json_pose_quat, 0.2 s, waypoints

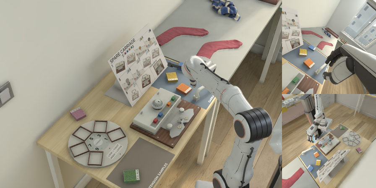R 244 -520 191, -2 -20 -98, -28 -94 20, 34, tips 21 39 177, 34 94 178, 9 94 178, -14 57 94, -30 55 85. Base. Camera 277 847 1391, 12 -71 -70, -98 -19 1
{"arm": {"position": [0.244, -0.520, 0.191], "rotation": [0.102, 0.985, -0.140, 0.003], "gripper": 0.034, "thumb": [0.021, 0.039, 0.177], "index": [0.034, 0.094, 0.178], "middle": [0.009, 0.094, 0.178], "ring": [-0.014, 0.057, 0.094], "little": [-0.030, 0.055, 0.085]}, "base": [0.000, 0.000, 0.000]}

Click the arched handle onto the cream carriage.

{"arm": {"position": [0.231, -0.538, 0.197], "rotation": [0.103, 0.993, -0.062, 0.003], "gripper": 0.035, "thumb": [0.022, 0.038, 0.177], "middle": [0.009, 0.095, 0.178], "little": [-0.030, 0.055, 0.084]}}
